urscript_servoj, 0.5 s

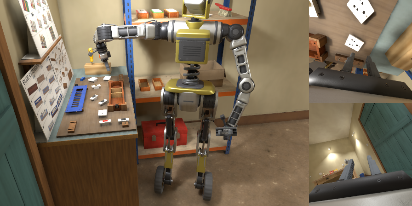R joints -21 22 -79 41 96 -102 29, -293 -202 780, -84 22 49, 12 97 -22, 40. L joints 85 126 -104 98 -78 73 -98, 142 583 930, 8 -18 -98, 92 40 0, 34. Torso joints 463. Base. Camera -1372 -39 1504, 87 17 -47, 19 -98 -1
servoj([-0.3683, 0.3865, -1.3747, 0.7082, 1.6841, -1.7743, 0.5060]) # right
rq_move(162) # right
servoj([1.4848, 2.1915, -1.8174, 1.7158, -1.3593, 1.2684, -1.7028]) # left
rq_move(175) # left
set_torso([0.463])
set_base([0.000, 0.000, 0.0000])

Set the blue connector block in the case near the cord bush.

servoj([1.4763, 2.1803, -1.8206, 1.6538, -1.3514, 1.2539, -1.6417]) # left
